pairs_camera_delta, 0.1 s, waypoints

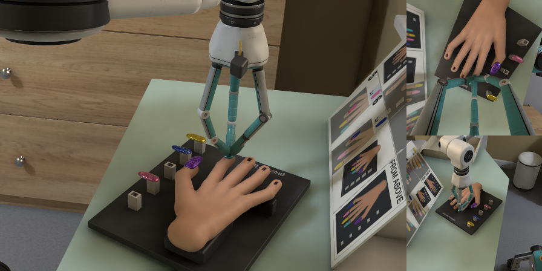R 42 17 830, -4 86 51, -83 -31 45, 0, tips 0 -5 200, 5 3 200, -5 3 200. Camera 509, 4 -86 -51

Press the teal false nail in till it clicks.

position x=-1 y=+9 z=+5 rotation rx=+0.0 ry=-0.7 rz=-0.3 thumb thumb_x=+0 thumb_y=+4 thumb_z=-2 index index_x=-4 index_y=-3 index_z=-2 middle middle_x=+4 middle_y=-3 middle_z=-1
